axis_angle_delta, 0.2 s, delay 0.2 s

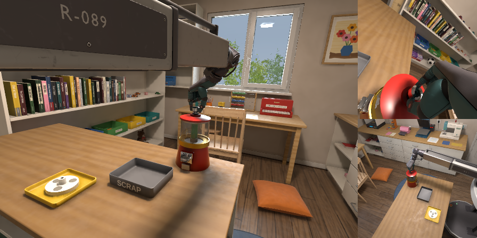R 811 -87 246, 1 -1 -100, 46 89 0, 9, tips 17 28 122, 16 73 123, 7 32 71, -8 28 66, -17 31 57. Base. Camera 83 -237 380, 93 28 -24, 30 -95 4

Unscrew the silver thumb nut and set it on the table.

position: -0.1 0.1 0.1; rotation: 0.01 0.00 -1.00 47.9; gripper: 1.4; thumb: -0.1 -0.4 0.0; index: -0.1 0.3 0.0; middle: 0.0 0.0 0.0; ring: 0.0 0.0 -0.1; little: 0.0 0.0 0.0
base: 0.0 0.0 0.0
